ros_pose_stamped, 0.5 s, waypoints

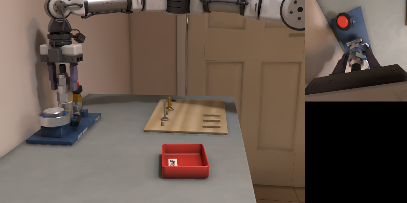R 901 57 133, 0 0 -100, -99 11 0, 54. Base. Camera 474 1038 360, 16 -95 -26, -99 -16 -2
pose: {position: {x: 0.9006, y: 0.0566, z: 0.1326}, orientation: {x: -0.666, y: 0.746, z: 0.000, w: 0.002}}
gripper: {position: 0.0536}
base: {forward: 0.0000, left: 0.0000, turn_left: 0.000}

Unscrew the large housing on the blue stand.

pose: {position: {x: 0.9004, y: 0.0569, z: 0.1326}, orientation: {x: -0.611, y: 0.792, z: 0.000, w: 0.002}}
gripper: {position: 0.0136}
